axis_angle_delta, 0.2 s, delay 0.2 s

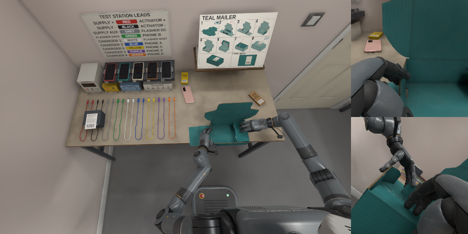R 546 -136 885, 2 46 -89, 0 89 46, 48, tips 14 14 123, 26 79 125, 6 79 125, -15 79 121. L 503 84 873, 23 -63 -74, -97 -24 -10, 96, tips 20 11 123, 29 -107 123, 6 -112 124, -18 -103 121. Base. Camera 191 300 1940, 41 2 -91, -2 -100 -3

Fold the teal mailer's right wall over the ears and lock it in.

right position: 0.1 0.0 -0.5; rotation: -1.00 -0.01 -0.01 5.4; gripper: 4.8; thumb: -0.1 0.0 0.0; index: 0.0 0.0 0.0; middle: 0.0 0.0 0.0; ring: 0.0 0.0 0.0
left position: 0.0 0.0 0.0; rotation: -0.97 0.03 -0.24 0.1; thumb: 0.0 -0.3 0.1; index: 0.0 -0.3 -0.1; middle: 0.0 0.5 0.1; ring: 0.0 0.0 0.0
base: 0.0 0.0 0.0
